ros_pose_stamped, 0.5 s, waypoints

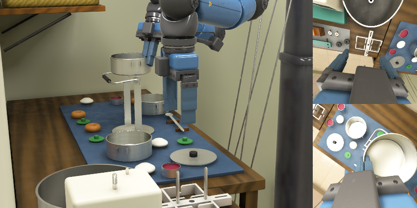R 466 40 251, 30 30 -90, 70 -71 0, 6. L 567 599 247, 0 0 -100, 0 -100 0, 94. Base. Camera 905 1519 523, -29 -92 -26, -95 30 -1
right_pose: {position: {x: 0.4660, y: 0.0404, z: 0.2505}, orientation: {x: -0.903, y: -0.370, z: -0.202, w: 0.084}}
right_gripper: {position: 0.0062}
left_pose: {position: {x: 0.5673, y: 0.5992, z: 0.2471}, orientation: {x: 1.000, y: 0.000, z: 0.000, w: 0.000}}
left_gripper: {position: 0.0940}
base: {forward: 0.0000, left: 0.0000, turn_left: 0.000}

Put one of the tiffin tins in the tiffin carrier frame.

right_pose: {position: {x: 0.4653, y: 0.0408, z: 0.1148}, orientation: {x: -0.903, y: -0.372, z: -0.199, w: 0.082}}
right_gripper: {position: 0.0000}
left_pose: {position: {x: 0.5669, y: 0.5995, z: 0.2474}, orientation: {x: 1.000, y: 0.000, z: 0.000, w: 0.000}}
base: {forward: 0.0002, left: 0.0002, turn_left: 0.000}
